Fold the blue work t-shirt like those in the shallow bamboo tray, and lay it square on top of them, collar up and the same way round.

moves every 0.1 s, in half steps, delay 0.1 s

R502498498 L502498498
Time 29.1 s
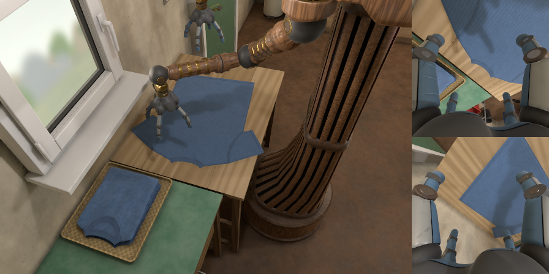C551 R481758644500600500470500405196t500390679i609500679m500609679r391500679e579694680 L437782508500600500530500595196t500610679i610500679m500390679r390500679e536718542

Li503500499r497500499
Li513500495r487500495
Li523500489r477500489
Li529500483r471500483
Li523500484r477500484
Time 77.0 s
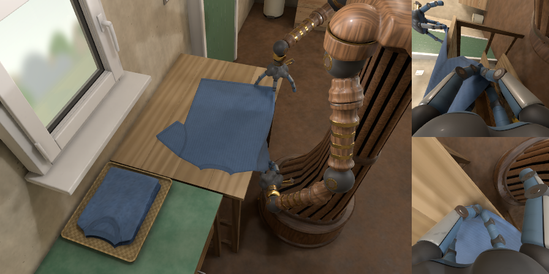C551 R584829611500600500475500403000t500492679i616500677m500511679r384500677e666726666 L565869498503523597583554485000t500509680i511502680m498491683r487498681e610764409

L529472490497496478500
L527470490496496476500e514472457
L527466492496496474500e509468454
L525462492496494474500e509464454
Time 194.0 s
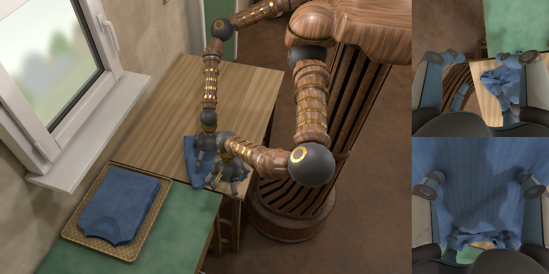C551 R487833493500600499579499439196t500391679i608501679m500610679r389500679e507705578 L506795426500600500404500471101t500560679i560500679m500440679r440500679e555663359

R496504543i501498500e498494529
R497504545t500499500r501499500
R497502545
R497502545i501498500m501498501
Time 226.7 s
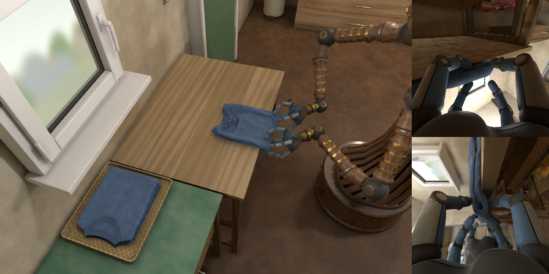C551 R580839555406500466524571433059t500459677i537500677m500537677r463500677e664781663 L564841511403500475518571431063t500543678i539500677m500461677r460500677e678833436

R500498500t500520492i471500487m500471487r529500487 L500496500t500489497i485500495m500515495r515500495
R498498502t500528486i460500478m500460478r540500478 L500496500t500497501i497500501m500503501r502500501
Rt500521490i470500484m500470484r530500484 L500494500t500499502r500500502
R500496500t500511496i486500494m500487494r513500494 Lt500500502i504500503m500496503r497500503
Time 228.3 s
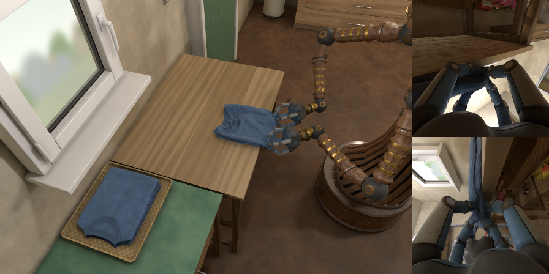C551 R579838555406500466524571433022t500476676i518500675m499518674r483500675e663780663 L563839511403500475518571431013t500518672i515502671m498485672r486500671e677833436

Ri503500502r496500502 Lt500502502i500498501m502501501r499500502
Lt500503502i501498502m502499501r498500502
Rt500499500i502500501m500502501r498500501 Lt500503502i503498502m502498502r496500503
Rm500502501 Lt500503502i503498502m502497502r496500502
Rr499500501 Li503499502m502497502r496500502
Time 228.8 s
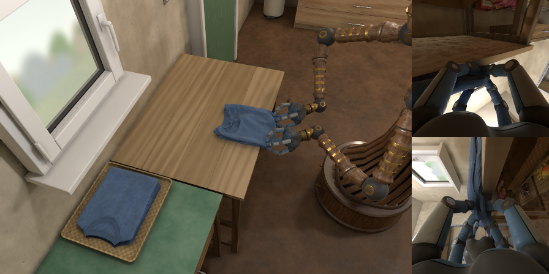C551 R579838555406500466524571433028t500475678i522500677m500522677r478500677e663780663 L563839511403500475518570431021t500522676i519501675m498482675r482500675e677833436

Rt500499501i501500501r499500501 Lt500502502i503499502m501497502r496500502
Rm500501501 Lt500502501m501497501
Li502499501r498500502
Lm500498501r498500501
Lt500501501
Li501500501
Lm500499501r499500501
Li501500501
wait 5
Rt500506497i492500496m500491496r508500496 Lt500494497i491500496m500509496r509500496
Rt500516492i477500487m500477487r523500487 Lt500484491i477500487m500523487r523500487
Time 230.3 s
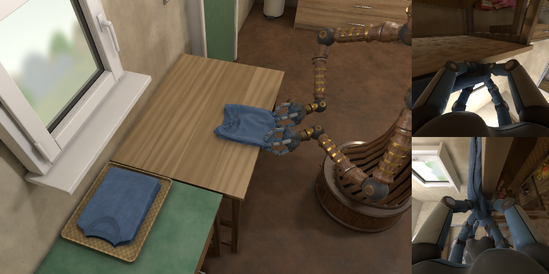C551 R579838555406500466524571433031t500473679i524500678m500524678r476500678e663780663 L563839511403500475518570431031t500526679i524500678m500476678r475500679e677833436

Rt500525485i465500476m500465476r535500476 Lt500475485i465500476m500535476r535500476
Rt500524484i466500474m500467475r533500475 Lt500476484i466499474m501534474r533500474
R502496500i468500476 L502494500t500480487i469498477m503530477r529501477
R502492500500500498500t500521486m501471478r528502478 L502484500500500498500
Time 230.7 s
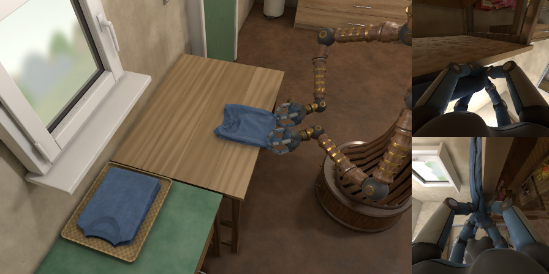C551 R579838555406500466524571433011t500483674i515500673m499513672r489498672e663780663 L563839511403500475518570431009t500516673i514501673m496487672r487499673e677833436

R500486502498500494500 L502476500498500494500
R500478502496500490500 L500472500496500490500e502506508
R498470502494500486500 L500468502494500486500e502506510
R496466502494500482500 L498464502492500484500
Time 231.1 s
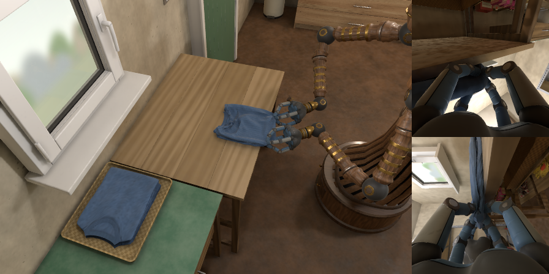C551 R579836555406504466527569432010t500483674i515500673m498512672r489498672e662777665 L563836511403504475521569430009t500515673i514501673m496487672r487499673e677833436

R494464504492500480500 L494464504492500482500
R490464506492500478500 L488464506492498480500
R482462508492500478500 L482462510492500478500r529501478
R472460512490500476500 L474462510492500476500
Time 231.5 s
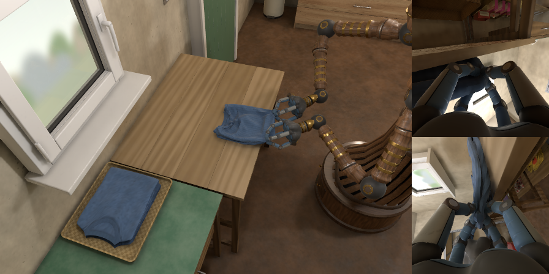C551 R577829555407516466537560429009t500483674i515500674m498512672r489498672e662768669 L561829512405517474531561427009t500515673i514501673m496487672r487499673e675834440

R468460513490500476500 L468460511490500476500
R466462513492500476500e488420508 L466462513490500478500
R466464513492500476500e488418504 L468464513492500480500
R468466513492500478500e492428502 L470468513492500480500
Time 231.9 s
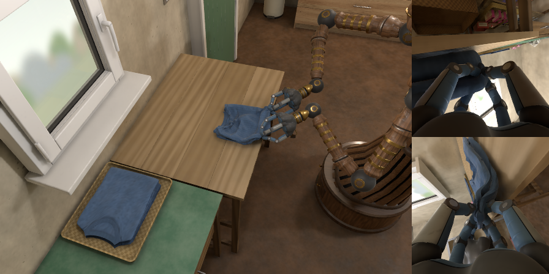C551 R570822558411530464546547425009t500484674i515501674m498512672r490499672e660753671 L554821515410532472541549423009t500516673i514501673m496488672r487499673e667836450

R474468512492500482500e496440502 L474470512492500484500
R478472510494500486500e496446500 L478472510494500486500
R482476508496500488500 L482474508496500488500
R484480508498500490500 L484478506496502492500
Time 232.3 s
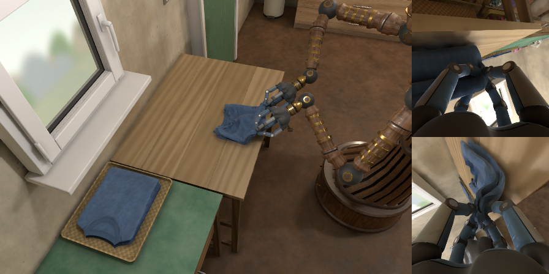C551 R564815560416540462552536423009t500484674i515501674m498512672r490499672e659739672 L548815517415543470548539421008t500516673i514501673m496488672r487499673e653830456

R488484506498500492500 L488484504496502494500t500480487
L496492504
R502496502
hold
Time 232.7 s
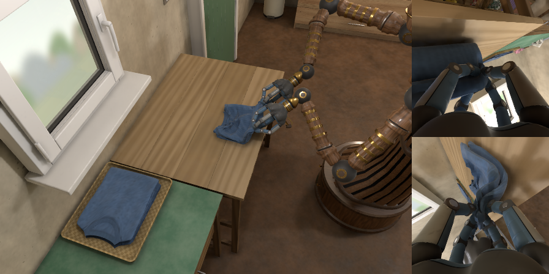C551 R561813561419544462554532422009t500484674i515501674m498512672r490499672e658732671 L545813518417547469549534420008t500515674i514501673m495488672r487499673e646826457

Li469499476m505529478
hold
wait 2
R502496500 L502496500
R502490500e500498500 L502490500e500494506
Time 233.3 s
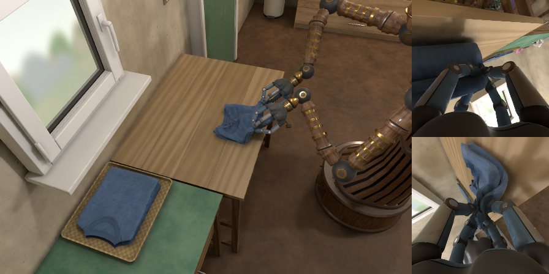C551 R561813562419544462554532422009t500484674i515501674m498512672r490499672e658732671 L545813518417547470549535420008t500515674i514501673m496488672r487499673e646827457

R502482500e500488500 L502482500e500484506
R502474500e500478500 L502474500e498474504
R502466500e500470500 L502466500e498466502
R502458500e500462500 L502458500e496458502
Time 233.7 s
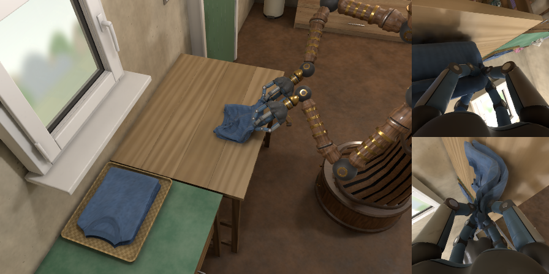C551 R561809561419544462554532422009t500484674i515501674m498512672r490499672e658729671 L545808518417547470549535420008t500515674i514501673m496488672r487499673e646824457

R502452500e500456500 L502450500e494454502
R502448500e500452500 L502446500e492454504
R502450500e500454500 L502450500e492456504
R504458500e500462500 L502460500e496460502
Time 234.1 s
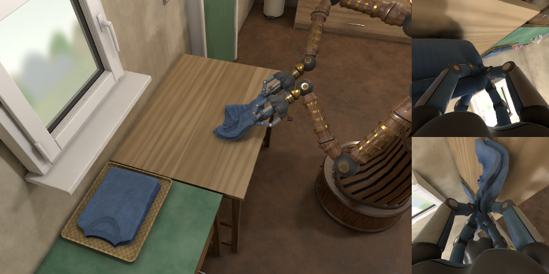C551 R561798561419544462554532422009t500484674i515501674m498512672r490499672e658719671 L545798518417547470549535420008t500515674i514501673m496488672r487499673e646814458

R504462500e500466500 L502462498e498460502
R502462500e500466500 L502462498e500460502
R502460500e500464500 L504458500e498458502
R502456500e500460500 L504456500e496458504
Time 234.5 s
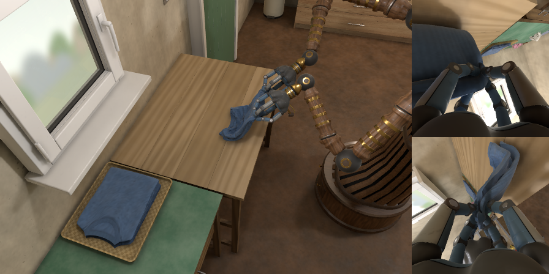C551 R561790561419544462554532422009t500484674i515501674m498512672r490499672e658711671 L545790518417547470549535420008t500515674i514501673m496488672r487499673e646806457

R504458502e500460500 L502456500e496458504
R504460500e500464500 L502460500e498458502
R502458500e500462500 L502458500e496458502
R502460500e500464500 L502462500e498460502
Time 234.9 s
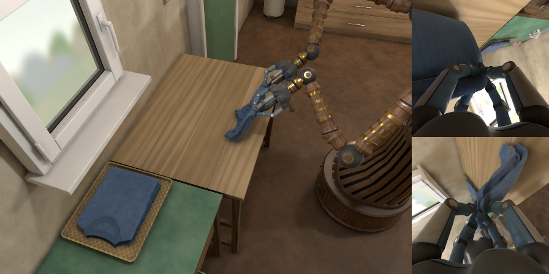C551 R561781561419544462554532422009t500484674i515501674m498512672r490499672e658702671 L545780518417547470549535420008t500515674i514501673m496488672r487499673e646797458

R502460500e500464500 L502458500e496460504
R502462500e500466500 L502462500e498460502
R502458500e500462500 L504458500e498458502
R504456500e500460500 L504456500e496456502
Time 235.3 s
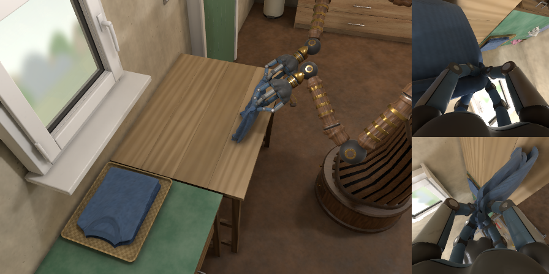C551 R561772561419544462554532422009t500484674i515501674m498512672r490499672e658693671 L545772518417547470549534420008t500515674i514501673m496488672r487499673e645789458

R504458500e500462500 L502456500e496458504
R502462502e500466500 L502462500e498460504
R502460502e500464500 L502462500e498460502
R502458500e500462500 L502458500e496458502
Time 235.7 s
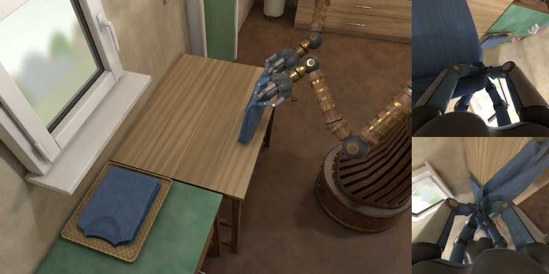C551 R561764562419544462554532422009t500484674i515501674m498512672r490499672e658685671 L545763518417547470549534420008t500515674i514501673m496488672r487499673e646780458

R504458500e498462498 L504458500e496458502
R504458500e500462500 L504458500e496458502
R504458500e500462500 L502458500e496458504
R502460500e498464500 L502458500e496458504
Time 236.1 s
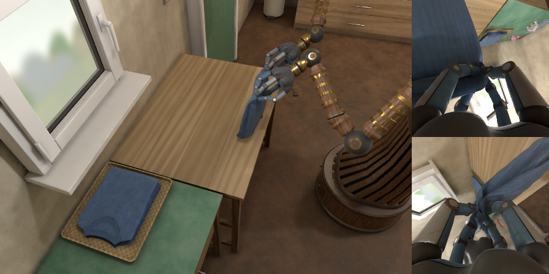C551 R561755562419544462554532422009t500484674i515501674m498512672r490499672e659676671 L545755518417547470549535420008t500515674i514501673m496488672r487499673e646771457

R502460500e498464498 L504458500e496458502
R502460500e500464500 L504460500e498460502
R504462500e500466500 L502464500e500460502
R504470500e498472500 L502470500e504462502
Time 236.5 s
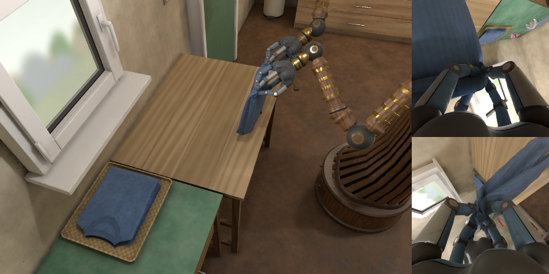C551 R561746561419544462554532422009t500484674i515501674m498512672r490499672e658667671 L545746518417547470549535420008t500515674i514501673m496488672r487499673e646763457

R502478500e498482500 L502478500e502472502
R502488500e500492500 L504488500e498484502
R502494502e500500500
hold
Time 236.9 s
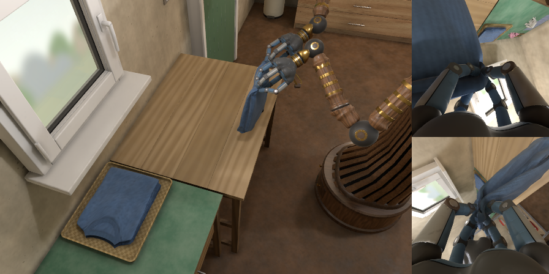C551 R561743561419544462554532422009t500484674i515501674m498512672r490499672e658663671 L545743518417547470549535420008t500515674i514501673m496488672r487499673e647757457

hold
hold
R504496500
hold
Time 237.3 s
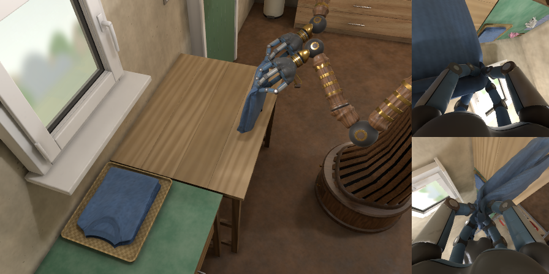C551 R561743562419544462554532422009t500484674i515501674m498512672r490499672e658663671 L545743518417547470549535420008t500515674i514501673m496488672r487499673e647757457

hold
hold
hold
hold
hold
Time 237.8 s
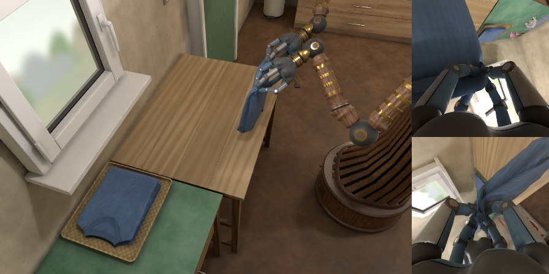C551 R561743561419544462554532422009t500484674i515501674m498512672r490499672e658663671 L545743518417547470549535420008t500515674i514501673m496488672r487499673e647757457

hold
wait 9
Le476478486
L502496502e461460469
Le449446457
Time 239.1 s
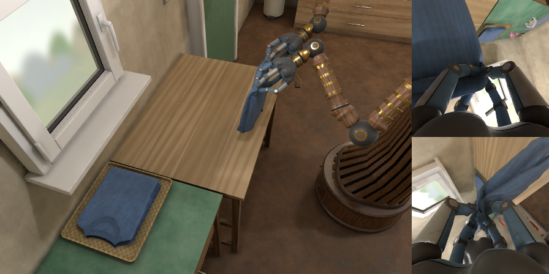C551 R561743561419544462554532422009t500484674i515501674m498512672r490499672e658663671 L545743518417547470549535420008t500515674i514501673m496488672r487499673e646757457

Le455448463
Le461452469
Le460450471
Le460450475
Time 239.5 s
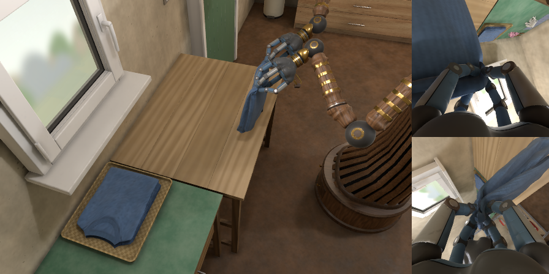C551 R561743561419544462554532422009t500484674i515501674m498512672r490499672e658663671 L545743518417546469549535420008t500515674i514501673m496488672r487499673e637746448

Le462450477
Le462448479
Le464446481
Le464444483
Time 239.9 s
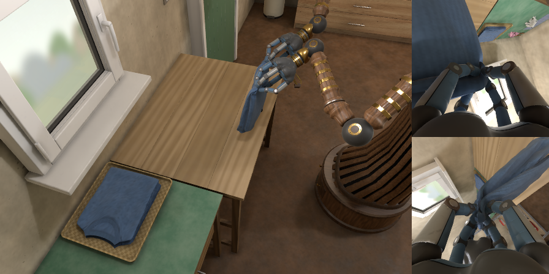C551 R561743561419544462554532422009t500484674i515501674m498512672r490499672e658663671 L545743518417546470549535420008t500515674i514501673m496488672r487499673e629735442

L504498500e466444485
Le466442489
Le468442491
Le468442495
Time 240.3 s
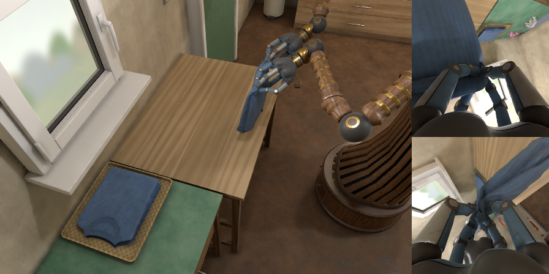C551 R561743561419544462554532422009t500484674i515501674m498512672r490499672e658663671 L545743518417546469549535420008t500515674i514501673m496488672r487499673e622723438

Le468440497
Le470440499
Le474442502
hold
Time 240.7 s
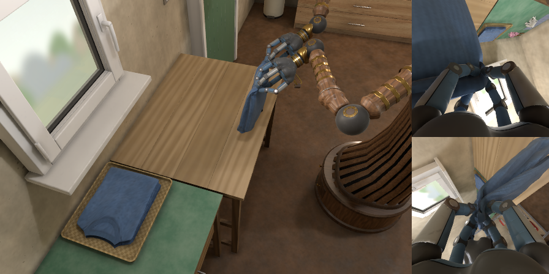C551 R561743561419544462554532422009t500484674i515501674m498512672r490499672e658663671 L545743518417546470549535420008t500515674i514501673m496488672r487499673e616710436

Le492486504
hold
hold
hold
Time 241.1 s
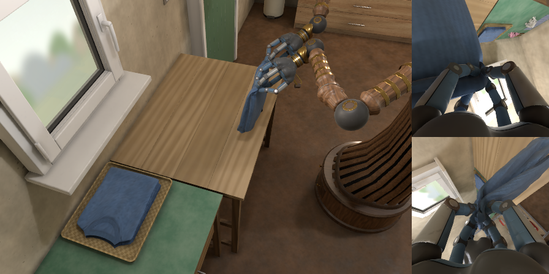C551 R561743561419544462554532422009t500484674i515501674m498512672r490499672e658663671 L545743518417547470549535420008t500515674i514501673m496488672r487499673e614705436

hold
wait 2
R504496500498500496500 L500496500498502494500
R506494498496504492500 L498496500498504490500
R508494498494506490500 L496494500496504490500
